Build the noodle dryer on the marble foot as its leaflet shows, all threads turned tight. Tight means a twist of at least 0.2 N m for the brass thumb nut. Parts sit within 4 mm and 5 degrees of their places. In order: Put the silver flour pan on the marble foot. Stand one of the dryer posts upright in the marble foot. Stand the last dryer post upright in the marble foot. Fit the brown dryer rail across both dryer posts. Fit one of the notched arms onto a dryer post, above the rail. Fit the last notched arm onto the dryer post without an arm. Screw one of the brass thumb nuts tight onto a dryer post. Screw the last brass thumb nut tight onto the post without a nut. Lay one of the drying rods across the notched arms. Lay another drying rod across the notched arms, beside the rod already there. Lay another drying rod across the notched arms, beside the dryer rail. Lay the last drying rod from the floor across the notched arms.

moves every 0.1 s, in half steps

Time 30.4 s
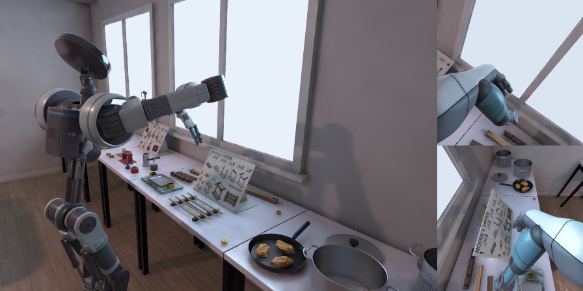C515 R466598679524584549546535418119t522479648i530637649m506637651e496520585 L416574747587547485478510403054t522479653i530405655m506405654e288634693

R579462450511466485500e535500372 L559602502504518516500
R579466448512466485500e530508364 L559600502504518516500
R577468448512466485500 L559600502504518516500
R573476446510466483500 L557600504504518516500
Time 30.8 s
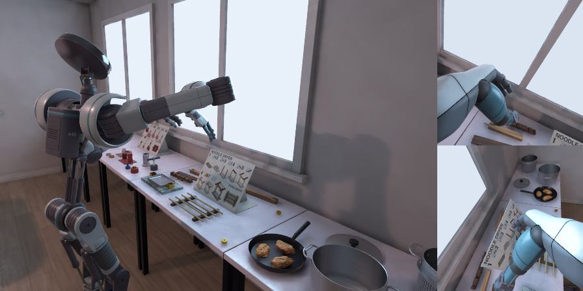C515 R480591671520578559565535433119t522479648i530637649m506637651e503522557 L427593747580555476466509406054t522479653i530405655m506405654e291635693

R571474450512466483500 L557598506504518516500
R567480451512466483500 L557600508506518516500
R565486451512466485500e495556358 L557602508506518516500
R561490451512466483500 L557600510506518517500
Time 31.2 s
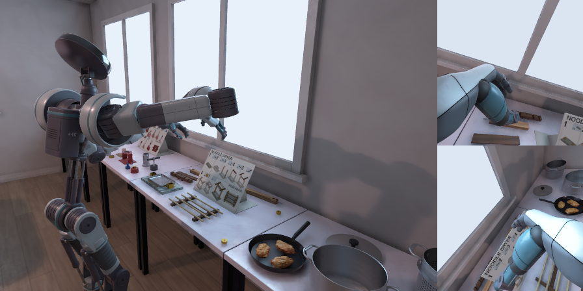C515 R495586660511571570585529457119t522479648i530637649m506637651e504532528 L440617748568565467451507413054t522479653i530405655m506405654e298635693

R560490454512466483500 L555600510506520517500
R554496456512466483500 L555602510506520517500
R550498461512466483500 L554602513508520517500
R542502463512466483500 L554602513508520519500
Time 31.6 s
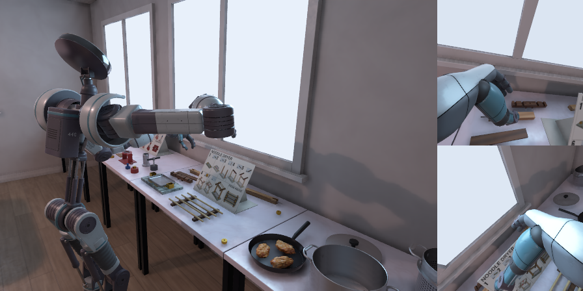C515 R506584651501565576596520481119t522479648i530637649m506637651e499546503 L451638750554575461438504421054t522479653i530405655m506405654e309632695

R539504468512466483500 L552604515508520519500
R533506470512466483500 L548604515508518517500
R528508475510466483500 L544604514509514513500
R522508480511470485500 L535596508507508509500
